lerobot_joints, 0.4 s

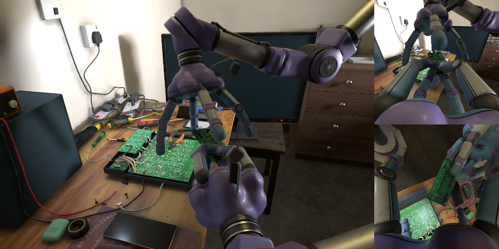R joints 43 -5 69 85 -146 72, 679 -84 194, -7 48 -88, 100 1 -7, 195, tips 0 -110 179, 146 0 157, 0 110 179, -146 0 157. L joints 43 0 33 130 -115 71, 682 -12 202, -6 -100 4, -69 7 72, 0, tips 0 9 176, 12 1 178, 0 -11 177, -11 -2 178. Camera 805 399 506, -15 -87 -48, -98 18 -3
{"right_j1.pos": 42.5, "right_j2.pos": -4.9, "right_j3.pos": 68.6, "right_j4.pos": 85.2, "right_j5.pos": -145.6, "right_j6.pos": 72.0, "right_grip.pos": 100, "right_thumb_x.pos": 0.0, "right_thumb_y.pos": -110.4, "right_thumb_z.pos": 178.6, "right_index_x.pos": 146.1, "right_index_y.pos": -0.2, "right_index_z.pos": 157.5, "right_middle_x.pos": 0.3, "right_middle_y.pos": 109.6, "right_middle_z.pos": 178.9, "right_ring_x.pos": -146.1, "right_ring_y.pos": 0.1, "right_ring_z.pos": 157.3, "left_j1.pos": 43.2, "left_j2.pos": -0.3, "left_j3.pos": 33.0, "left_j4.pos": 129.5, "left_j5.pos": -114.8, "left_j6.pos": 70.8, "left_grip.pos": 0, "left_thumb_x.pos": 0.0, "left_thumb_y.pos": 9.2, "left_thumb_z.pos": 175.9, "left_index_x.pos": 12.5, "left_index_y.pos": 0.6, "left_index_z.pos": 177.7, "left_middle_x.pos": -0.4, "left_middle_y.pos": -10.6, "left_middle_z.pos": 177.2, "left_ring_x.pos": -11.5, "left_ring_y.pos": -1.6, "left_ring_z.pos": 177.6}

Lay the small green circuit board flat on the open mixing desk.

{"right_j1.pos": 42.8, "right_j2.pos": -4.2, "right_j3.pos": 69.0, "right_j4.pos": 89.0, "right_j5.pos": -146.0, "right_j6.pos": 65.9, "right_grip.pos": 87, "right_thumb_x.pos": 0.0, "right_thumb_y.pos": -94.5, "right_thumb_z.pos": 178.5, "right_index_x.pos": 146.2, "right_index_y.pos": -0.2, "right_index_z.pos": 157.8, "right_middle_x.pos": 0.3, "right_middle_y.pos": 92.1, "right_middle_z.pos": 178.5, "right_ring_x.pos": -145.5, "right_ring_y.pos": 0.1, "right_ring_z.pos": 157.6, "left_j1.pos": 43.2, "left_j2.pos": -0.3, "left_j3.pos": 33.0, "left_j4.pos": 129.5, "left_j5.pos": -114.8, "left_j6.pos": 70.9, "left_grip.pos": 0, "left_thumb_x.pos": 0.0, "left_thumb_y.pos": -11.1, "left_thumb_z.pos": 161.1, "left_index_x.pos": -24.6, "left_index_y.pos": -3.4, "left_index_z.pos": 147.8, "left_middle_x.pos": 2.9, "left_middle_y.pos": 24.7, "left_middle_z.pos": 146.7, "left_ring_x.pos": 25.3, "left_ring_y.pos": 3.2, "left_ring_z.pos": 147.9}
